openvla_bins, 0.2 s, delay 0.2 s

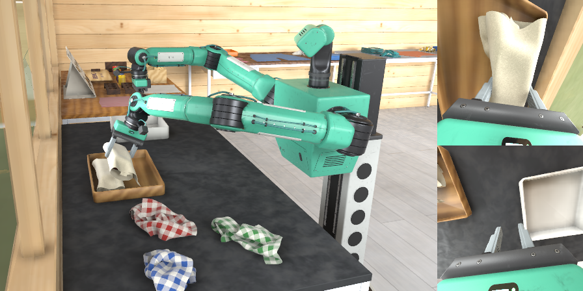R -331 -169 1884, -2 94 34, -33 -32 89, 36. L -352 41 1553, -44 88 17, -84 -34 -43, 65. Base. Camera 649, 2 -94 -33

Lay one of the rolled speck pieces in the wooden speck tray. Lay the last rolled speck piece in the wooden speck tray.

128 128 128 128 128 128 84 130 133 131 127 128 129 128 128 128 128
